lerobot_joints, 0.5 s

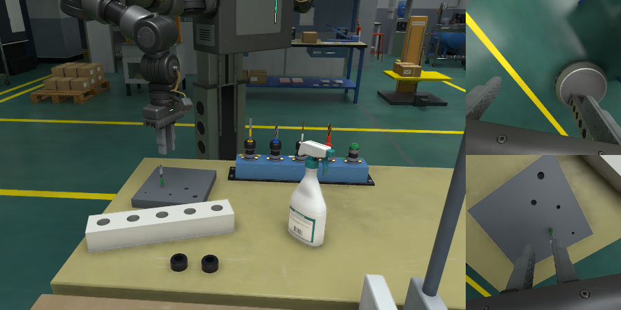R joints 103 78 -124 111 -69 -5 -84, 371 -525 140, 0 0 -100, 43 -90 0, 24. L joints -6 132 7 113 -70 38 125, 375 509 441, 0 0 -100, 0 -100 0, 110. Torso joints 752. Base. Camera 1182 -933 503, -73 56 -39, 61 79 0
{"right_j1.pos": 103.2, "right_j2.pos": 77.7, "right_j3.pos": -124.0, "right_j4.pos": 111.0, "right_j5.pos": -69.1, "right_j6.pos": -4.6, "right_j7.pos": -83.7, "right_grip.pos": 22, "left_j1.pos": -6.1, "left_j2.pos": 132.2, "left_j3.pos": 7.2, "left_j4.pos": 113.4, "left_j5.pos": -69.6, "left_j6.pos": 37.5, "left_j7.pos": 125.5, "left_grip.pos": 100, "t1.pos": 751.6, "forward.pos": 0.0, "left.pos": 0.0, "turn_left.pos": 0.0}

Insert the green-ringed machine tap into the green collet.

{"right_j1.pos": 100.8, "right_j2.pos": 79.3, "right_j3.pos": -124.7, "right_j4.pos": 108.4, "right_j5.pos": -66.5, "right_j6.pos": -5.5, "right_j7.pos": -87.9, "right_grip.pos": 22, "left_j1.pos": -6.1, "left_j2.pos": 132.2, "left_j3.pos": 7.3, "left_j4.pos": 113.4, "left_j5.pos": -69.6, "left_j6.pos": 37.5, "left_j7.pos": 125.5, "left_grip.pos": 100, "t1.pos": 751.6, "forward.pos": -0.3, "left.pos": 0.0, "turn_left.pos": 0.0}
